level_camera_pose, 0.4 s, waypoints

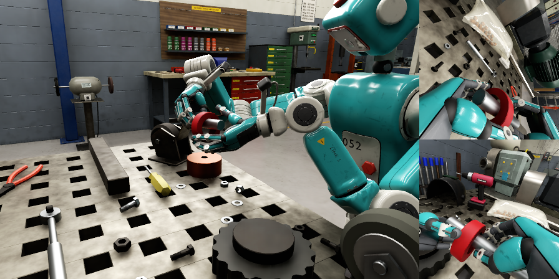R -18 115 528, 38 74 -56, -73 -12 -67, 11, tips 10 20 82, 13 42 83, 2 40 82, -9 35 80, -18 36 72. L -2 114 503, -77 -14 62, 54 -65 54, 63, tips 10 8 81, 14 -68 83, 2 -70 83, -8 -70 81, -19 -68 68. Camera 315, 0 27 96, 100 -1 0
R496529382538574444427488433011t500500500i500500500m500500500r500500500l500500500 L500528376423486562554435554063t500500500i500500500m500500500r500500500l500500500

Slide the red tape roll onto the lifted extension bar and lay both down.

R495530382539574445427489433000t504527486i499481491m501492496r500498499l501499499 L508527367423487562554436554063t500500501i500499500m500499499
